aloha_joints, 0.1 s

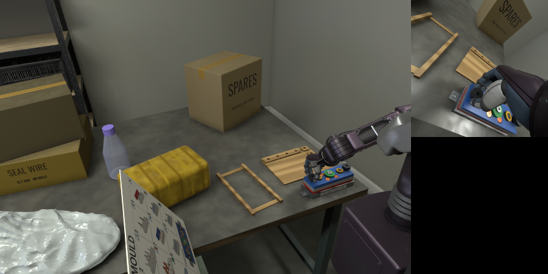R joints 117 36 -119 129 60 -69 100, 457 -70 74, 0 0 -100, 100 2 0, 19, tips 12 22 104, 19 52 105, 4 53 106, -8 35 48, -18 34 44. Torso joints 479. Base. Camera -256 405 741, 84 -14 -52, -20 -98 -7
[2.044, 0.628, -2.076, 2.248, 1.050, -1.199, 1.738, 0.23, 0.012, 0.022, 0.104, 0.019, 0.052, 0.105, 0.004, 0.053, 0.106, -0.008, 0.035, 0.048, -0.018, 0.034, 0.044, 0.479, 0.000, 0.000, 0.000]

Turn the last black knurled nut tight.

[2.079, 0.546, -2.122, 2.232, 1.089, -1.254, 1.924, 0.05, 0.016, 0.049, 0.094, 0.018, 0.041, 0.101, 0.004, 0.039, 0.099, -0.008, 0.035, 0.047, -0.018, 0.034, 0.044, 0.480, 0.000, 0.000, 0.000]
